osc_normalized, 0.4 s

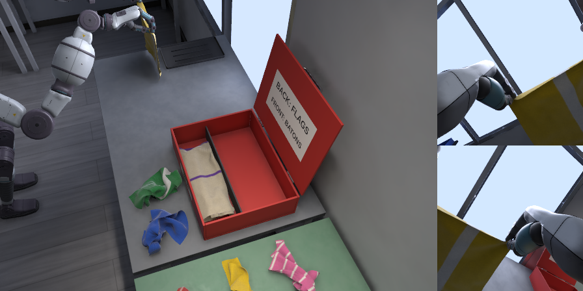R 943 -129 296, 63 1 -78, 78 1 63, 0, tips 19 55 150, 28 67 154, 6 66 153. L 944 122 295, 62 1 -78, -78 0 -62, 0, tips 16 -54 151, 31 -60 154, 5 -64 155. Base. Camera 775 -1554 1254, 20 59 -78, 95 -32 0

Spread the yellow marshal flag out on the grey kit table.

[-0.171, 0.001, -0.106, 0.004, -0.024, 0.002, 1.00, 0.000, 0.000, 0.000, 0.000, 0.000, 0.000, 0.000, 0.000, 0.000, -0.169, -0.001, -0.108, 0.008, -0.022, 0.000, 1.00, 0.000, 0.000, 0.000, 0.000, 0.000, 0.000, 0.000, 0.000, 0.000, 0.000, 0.000, 0.000]
